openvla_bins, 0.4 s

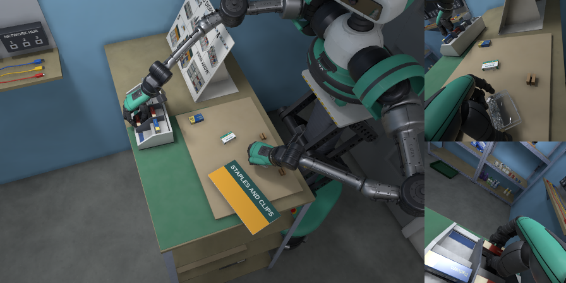R -274 -73 1278, -3 65 76, -96 20 -21, 9, tips 15 34 124, 24 57 126, 6 58 125, -10 43 56, -22 42 51. L 174 56 1223, 11 36 93, 86 43 -26, 56, tips 15 2 124, 15 -95 126, 6 -44 74, -10 -41 67, -21 -39 60. Base. Camera 1926, 3 -57 -82

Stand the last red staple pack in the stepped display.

128 130 131 128 128 128 0 128 128 128 128 128 128 128 128 128 128 128 128 128 128 128 128 129 129 128 128 128 150 128 128 128 128 128 128 128 128 128 128 128 128 128 128 128 128 128 128
